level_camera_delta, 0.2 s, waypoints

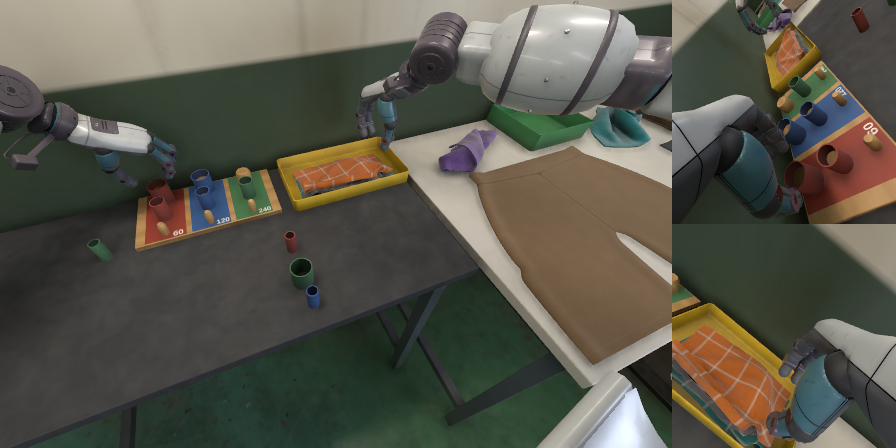R 98 401 644, 0 100 0, -53 0 85, 52, tips 21 22 153, 30 94 154, 6 94 154. L -428 429 527, -11 97 24, -89 2 -46, 56, tips 21 -20 153, 29 -96 154, 6 -96 155. Head -32 49. Camera 529, 0 75 66, 100 0 0

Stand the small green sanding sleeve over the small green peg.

R500500500500500500501t500500500i500500500m500499500 L491493482497497499490t500492500i500505500m500506500
